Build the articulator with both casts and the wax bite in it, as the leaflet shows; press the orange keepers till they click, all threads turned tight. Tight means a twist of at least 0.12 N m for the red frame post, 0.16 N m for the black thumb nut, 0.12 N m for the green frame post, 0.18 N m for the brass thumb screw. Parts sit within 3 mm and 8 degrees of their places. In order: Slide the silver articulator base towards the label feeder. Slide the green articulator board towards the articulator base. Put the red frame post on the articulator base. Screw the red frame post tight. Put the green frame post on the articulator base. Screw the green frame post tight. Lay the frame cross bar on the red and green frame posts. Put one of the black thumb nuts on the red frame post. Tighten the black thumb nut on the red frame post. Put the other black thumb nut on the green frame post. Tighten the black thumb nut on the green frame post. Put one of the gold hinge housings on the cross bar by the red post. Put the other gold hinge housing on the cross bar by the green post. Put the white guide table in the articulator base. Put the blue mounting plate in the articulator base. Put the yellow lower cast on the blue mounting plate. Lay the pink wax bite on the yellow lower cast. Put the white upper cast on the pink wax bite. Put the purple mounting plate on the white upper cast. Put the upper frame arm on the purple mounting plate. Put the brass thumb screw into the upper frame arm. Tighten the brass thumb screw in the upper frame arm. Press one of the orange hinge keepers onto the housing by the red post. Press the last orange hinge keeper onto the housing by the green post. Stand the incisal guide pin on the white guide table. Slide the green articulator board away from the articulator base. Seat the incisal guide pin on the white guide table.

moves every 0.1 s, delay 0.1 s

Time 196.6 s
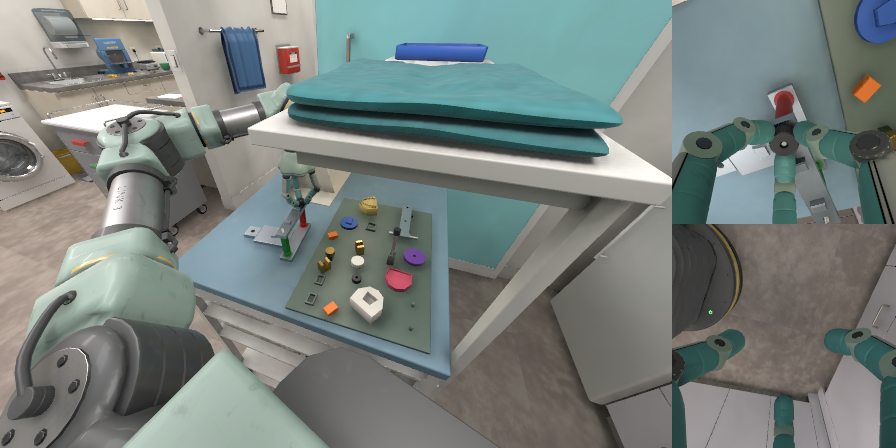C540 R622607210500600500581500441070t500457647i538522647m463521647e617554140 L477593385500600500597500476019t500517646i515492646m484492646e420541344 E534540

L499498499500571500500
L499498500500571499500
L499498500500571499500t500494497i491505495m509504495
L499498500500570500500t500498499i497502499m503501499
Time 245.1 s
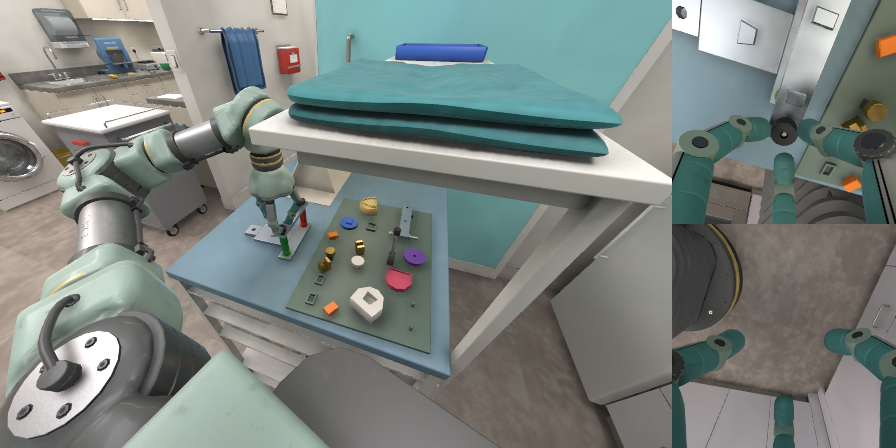C540 R622607211500600500581500441070t500457647i538522647m463521647e617555141 L469590356500600500581500559026t500521646i519490647m481489647e404552336 E534540

L499499500500433500500
L499499500500433500500
L499499499500432500500e501503501
L499499499500432500500
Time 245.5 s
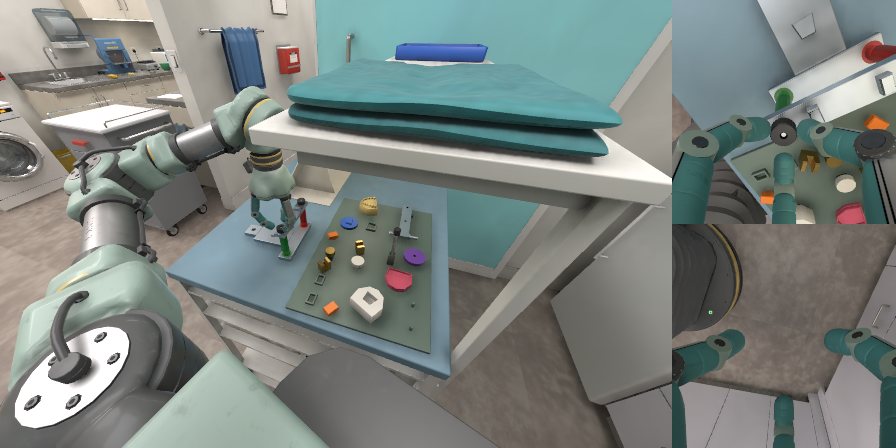C540 R622607211500600500581500441070t500457647i538522647m463521647e617555141 L469590356500600500516500599026t500521646i519490647m481489647e405554337 E534540

L500498499500432500500
L500499499500432500500
L500499499500432500500
L499499499500432500500
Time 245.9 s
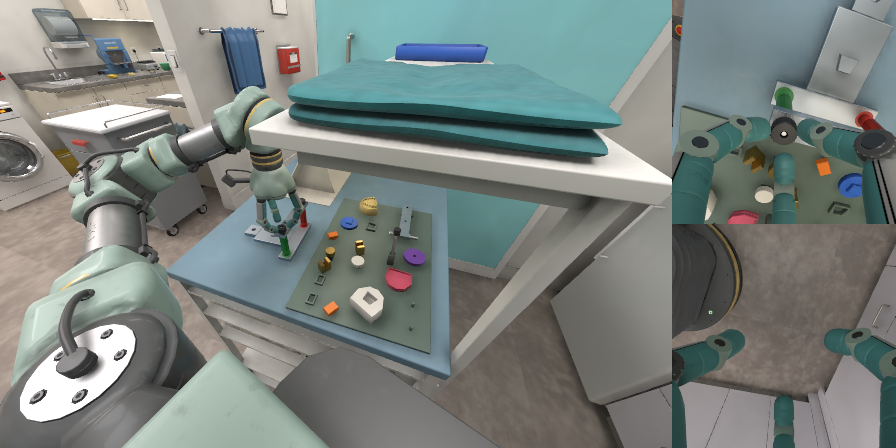C540 R622607211500600500581500441070t500457647i538522647m463521647e617555141 L469590356500600500441500581026t500521646i519490647m481489647e405555337 E534540

L499499499500432500500
L499499499500432500500e501503502
L499499499500432500500e500500501
L499499500500433500500
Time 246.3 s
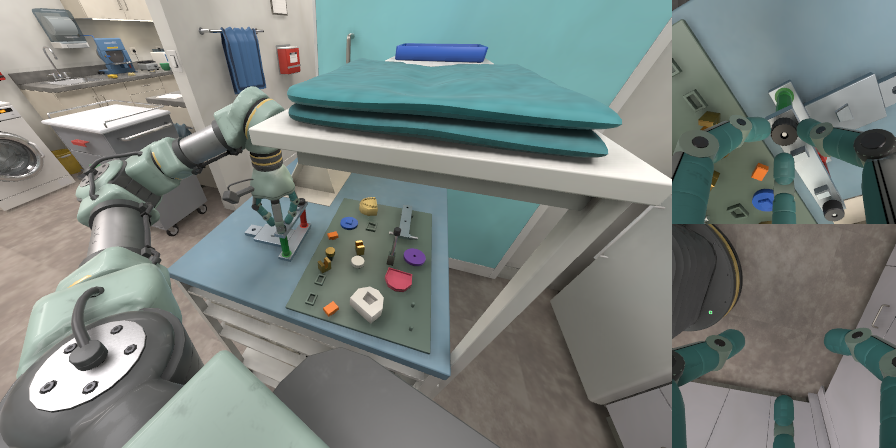C540 R622607211500600500581500441070t500457647i538522647m463521647e617555141 L469590356500600500401500515026t500521646i519490647m481489647e406557338 E534540

L499499500500432500500
L499499499500432500500
L500500499500435500500
L500505499500449500500
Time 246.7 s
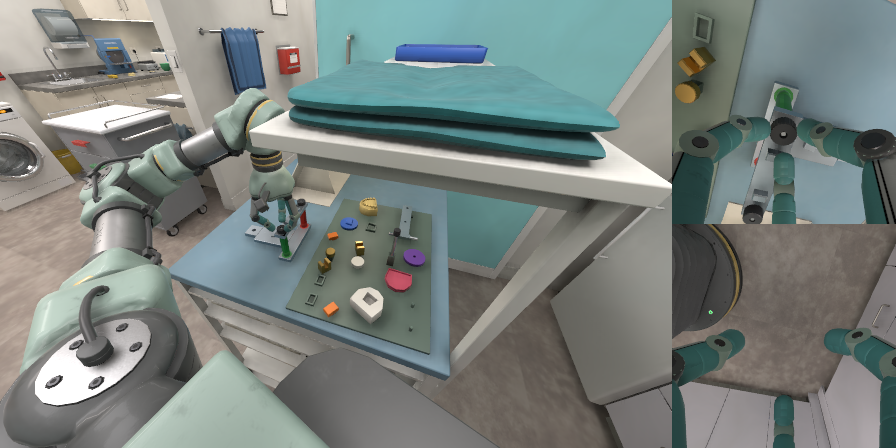C540 R622608211500600500581500441070t500457647i538522647m463521647e617555141 L469591356500600500419500441026t500521646i519490647m481489647e406559338 E534540

L500510499500465500500
L499510499500482500500
hold
hold
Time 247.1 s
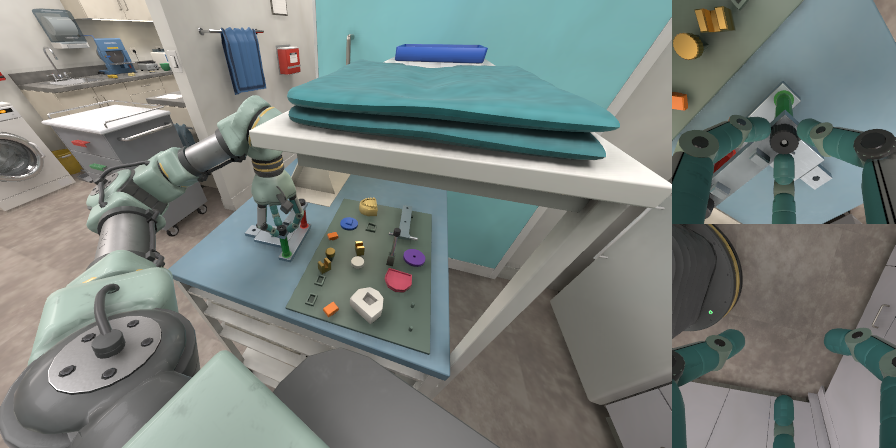C540 R622608211500600500581500441070t500457647i538522647m463521647e617555141 L469594356500600499448499414026t500521646i519490647m482489647e407562338 E534540

Lt500497501i495502500m504502500
Lt500496501i495503500m505503500
Lt500496501i494503500
Lt500498499i497502498m502501499
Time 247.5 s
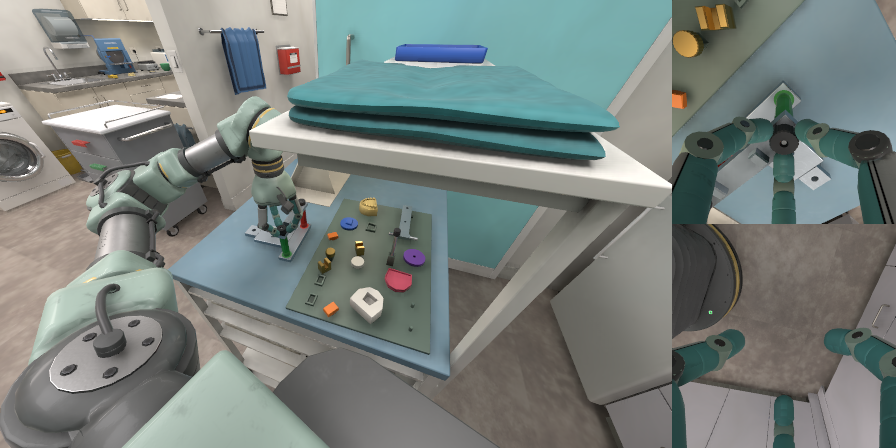C540 R622608211500600500581500441070t500457647i538522647m463521647e617555141 L469594356500600500449500414021t500519647i516491648m484491647e407562338 E534540

Lt500492496i489506494m510506495
Lt500485492i481511488m518511489
Lt500481490i476514484m523513485
hold
hold
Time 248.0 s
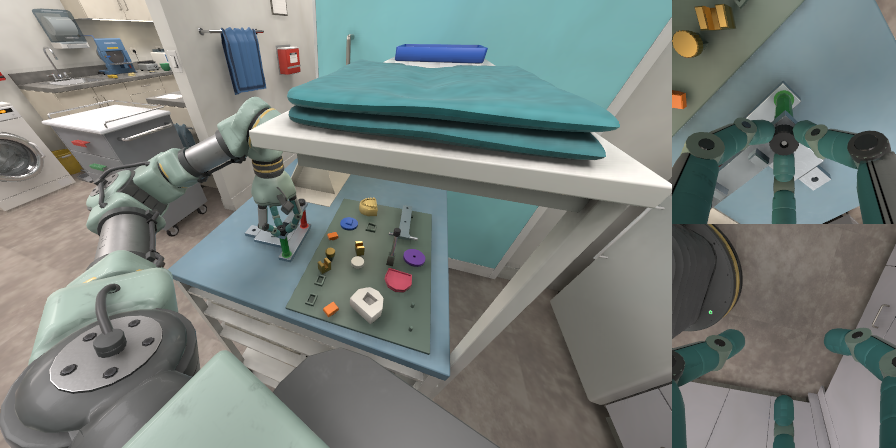C540 R622608211500600500581500441070t500457647i538522647m463521647e617555141 L469594356500600500449500414018t500517646i515492647m485492646e407562338 E534540

L499499499500522500500t500483491
L499499499500545500500
L499499499500564500500
L499499499500570500500
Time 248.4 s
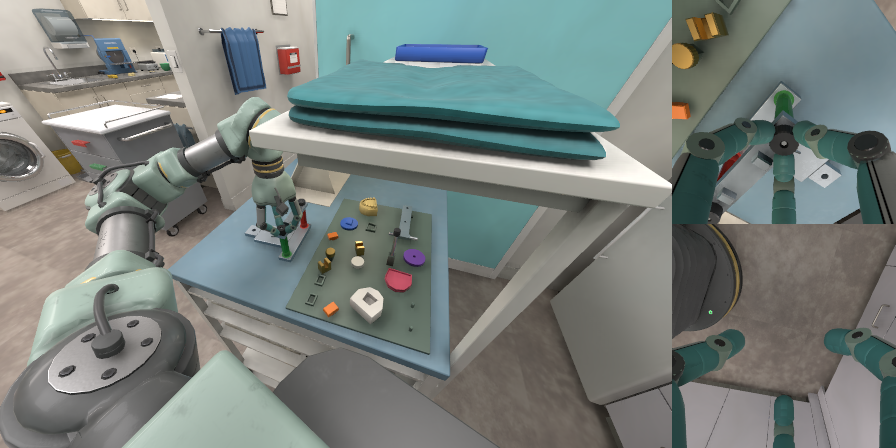C540 R622608211500600500581500441070t500457647i538522647m463521647e617555141 L469594356500600500433500426017t500517646i514492647m486492646e406561338 E534540

L499499499500571500500
L499499499500572500500
L499499499500572500500i480518485m522511486
L499499499500572500500i482522485
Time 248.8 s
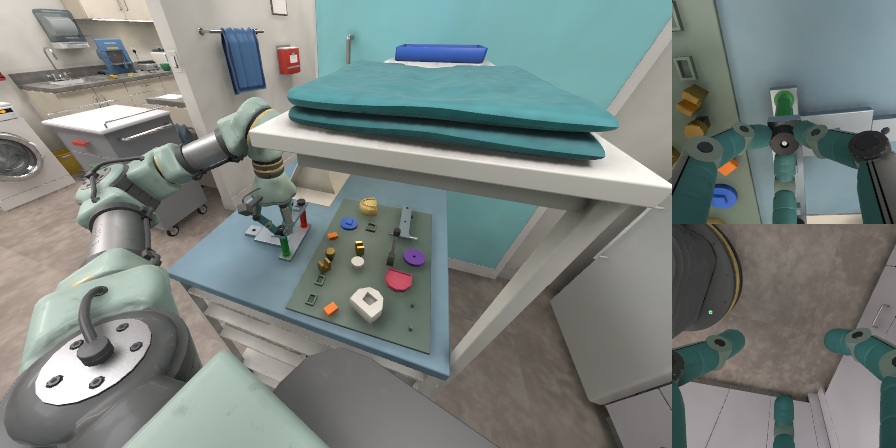C540 R622608211500600500581500441070t500457647i538522647m463521647e617555141 L469594356500600500400500497018t500517646i511487646m485492646e405559337 E534540

L499499499500572500500i485525485m520511487
L499498499500572500500i489527486m517511489
L499498499501572500500t500481490i492526488m514512490
L499498501501572499500
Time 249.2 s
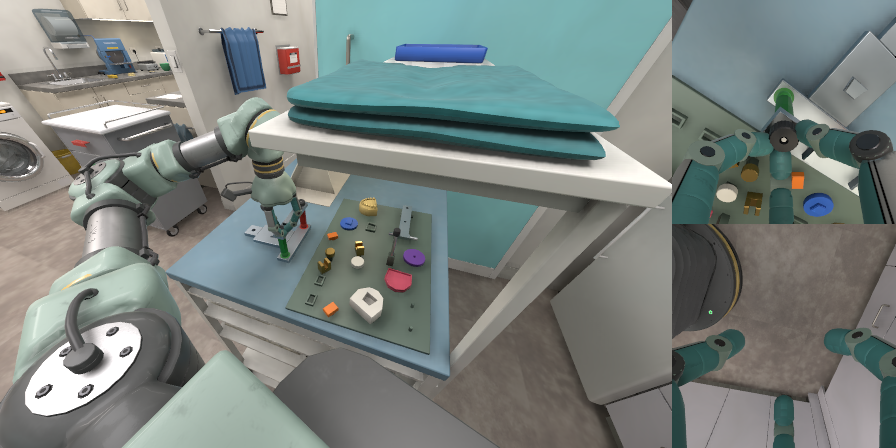C540 R622608211500600500581500441070t500457647i538522647m463521647e617555141 L469594356499600499431500572016t500519647i506486644m490491645e404556337 E534540

L500500501500482500500i496524491
Lt500476488i495515493m513517489
L500499499499447500500t500482491i488499495m509519491
L500499499t500485493i487500494m507511494
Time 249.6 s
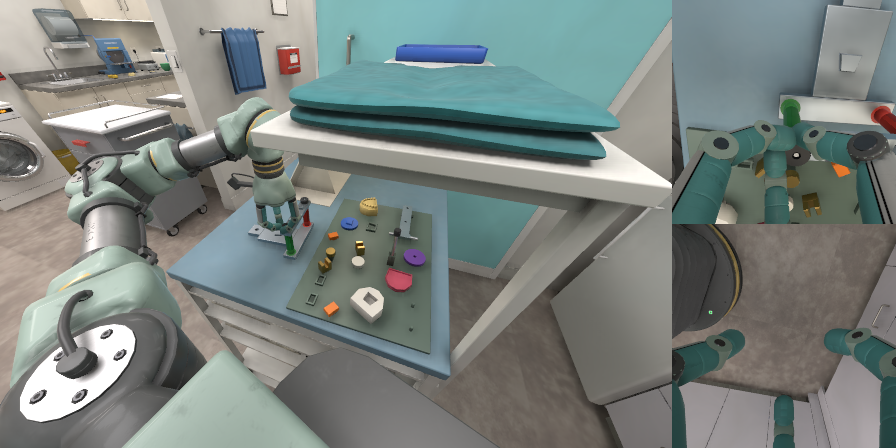C540 R623608211500600500581500441070t500457647i538522647m463521647e617555141 L469594356499600500456500590003t500513644i505505640m500493640e405556337 E534540

hold
L499498500t500486493i486501493
L498496499t500503501i506490506m488500506
L498491498t500502501i503492505m490501505
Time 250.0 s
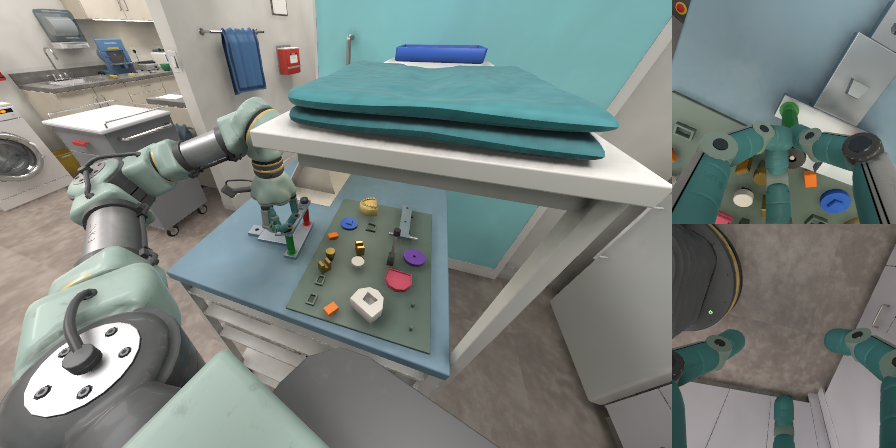C540 R623608211500600500581500441070t500457647i538522647m463521647e617555141 L468594356500600499434500575000t500511645i505503640m501494640e405556337 E534540

L498485498t500503501i506492505m489501505
L500483500500504500500m493500503
L502485501500514500500t500504501i505496502m493498502
L504489502500525500500t500506500i507495501m491496501
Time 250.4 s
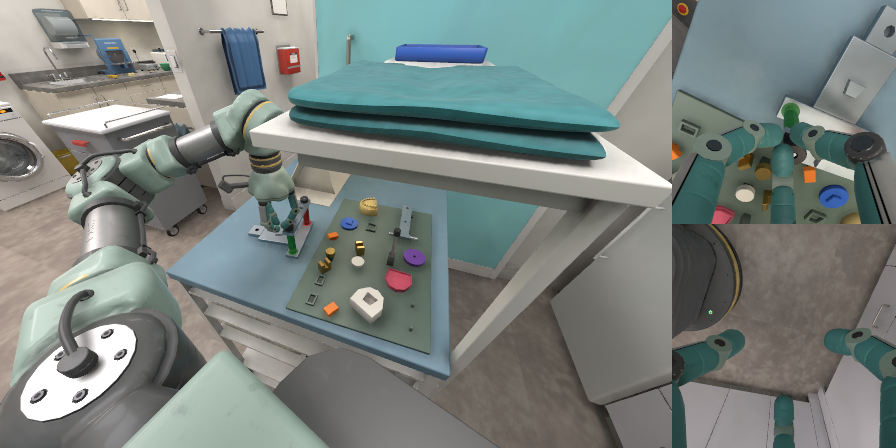C540 R623608211500600500581500441070t500457647i538522647m463521647e617555141 L468590356500600499434500575009t500514646i511496645m491494645e405555337 E534540

L507490504500535499500t500506501i507495501m491496501
L508490504500540499500t500504500i505496500m495497500
L509489505500544499500m498499500
L507489504501543500500
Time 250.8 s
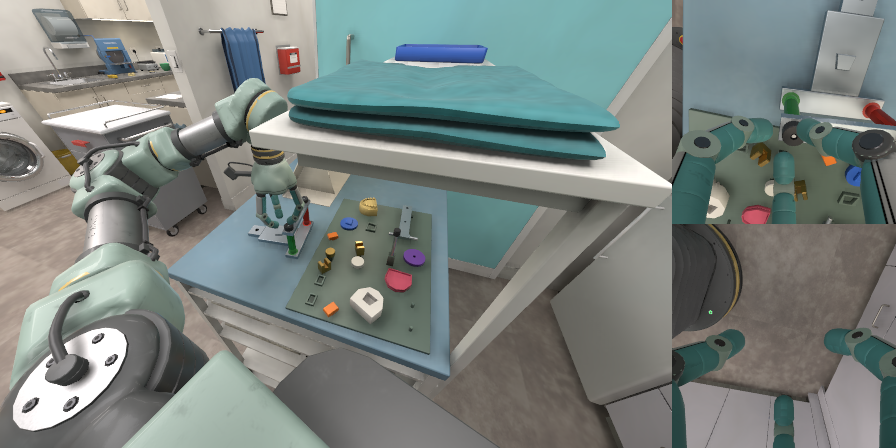C540 R622608211500600500581500441070t500457647i538522647m463521647e617555141 L470587357500600499463501593025t500521647i518490647m482490646e407553338 E534540

L504490503501539500500
L501494501501535500500
L499501500500534499500
L498508500500531499500
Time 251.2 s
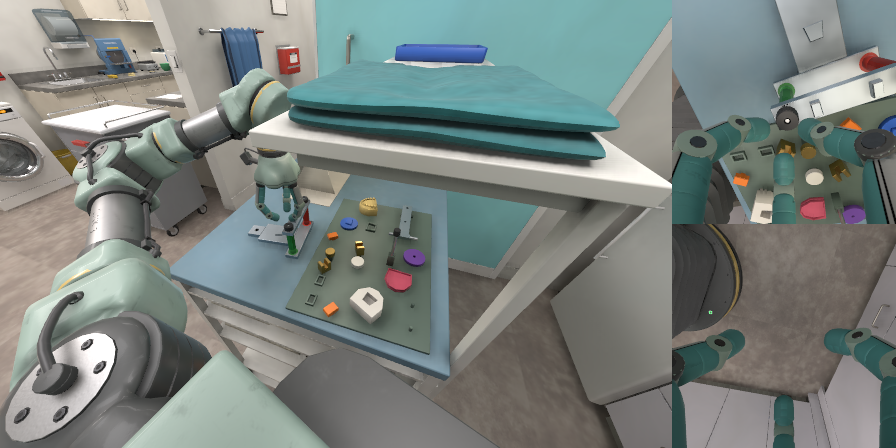C540 R622608211500600500581500441070t500457647i538522647m463521647e617555141 L472584358500600500509500600027t500521646i519489646m482489646e409550339 E534540

L498513499500523499500
L498513499500514500500
hold
hold
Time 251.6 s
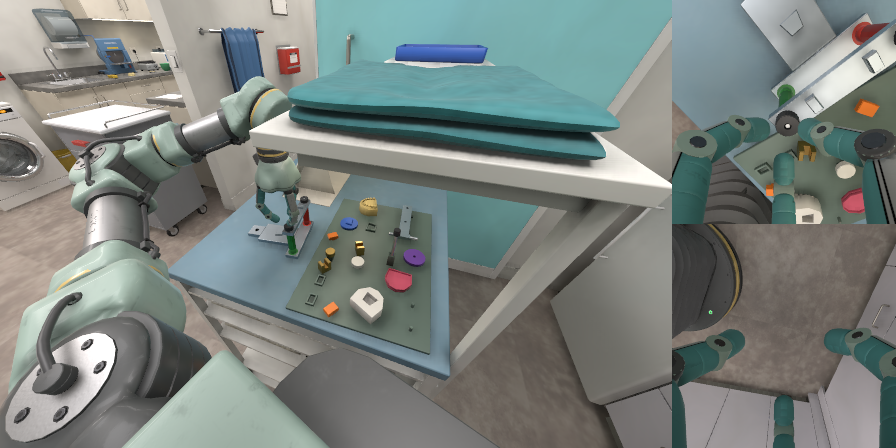C540 R622608211500600500581500441070t500457647i538522647m463521647e617555141 L472588358500600500538500592027t500521646i519489646m482489646e408551339 E534540

hold
hold
L501504500
L502510501
L502514501
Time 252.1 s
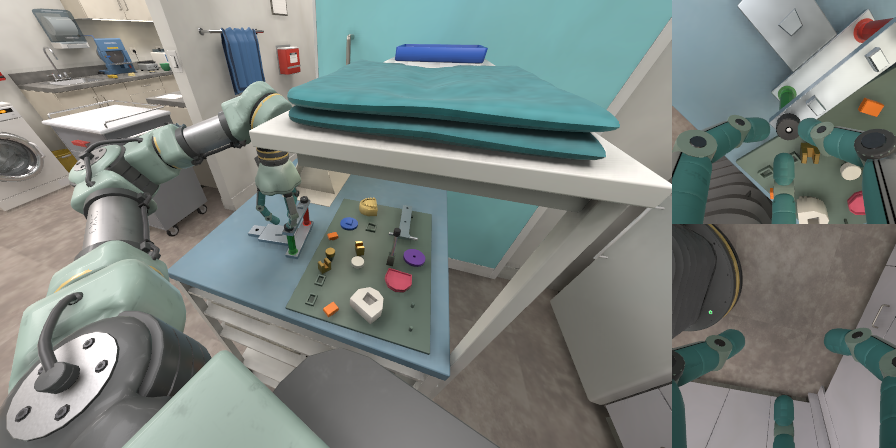C540 R622608211500600500581500441070t500457647i538522647m463521647e617555141 L472589358500600499540500592027t500521646i519489646m482489646e407551339 E534540

L502513501
L501508501
hold
hold
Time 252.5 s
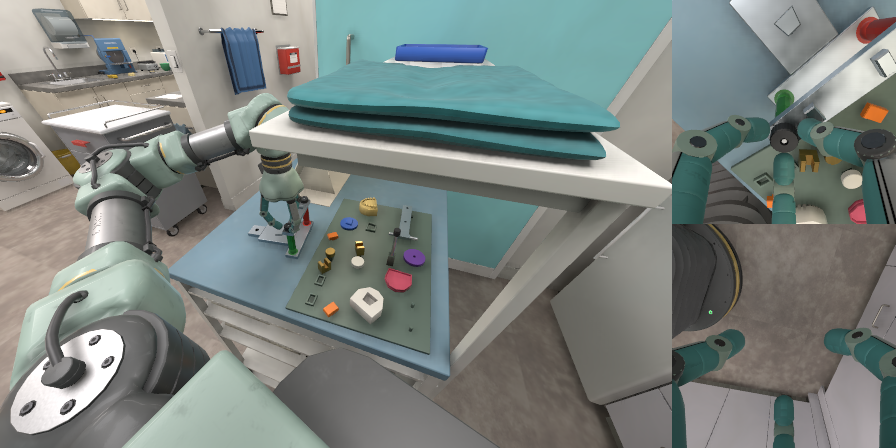C540 R622608211500600500581500441070t500457647i538522647m463521647e617555141 L473593359500600499540501592026t500520646i519489646m482489646e408553339 E534540

Lt500502501
hold
Lt500503501
L499496499500499500500
L499490499500495500500t500504502
L499488500500482500500
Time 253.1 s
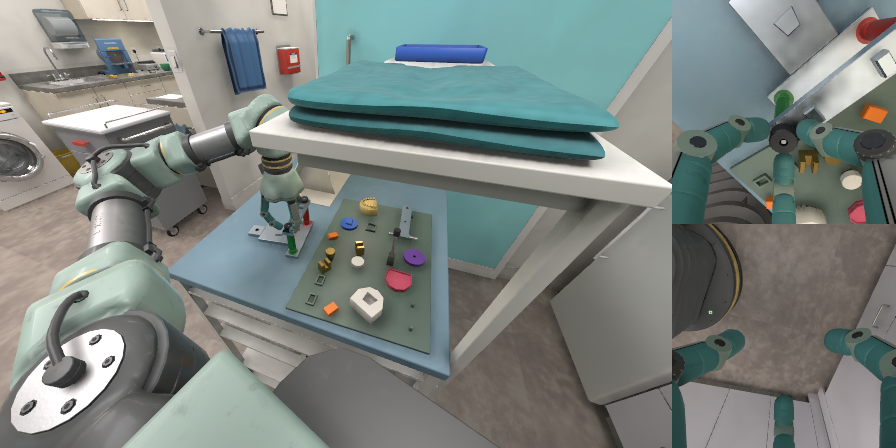C540 R623608211500600500581500441070t500457647i538522647m463521647e617555141 L473593359500600499539500592026t500521646i519489646m482489646e408553339 E534540

L500490500500463500500t500501500
L500495499500446500500t500499499
L499498499500437500500t500498499
L499499499501434500500
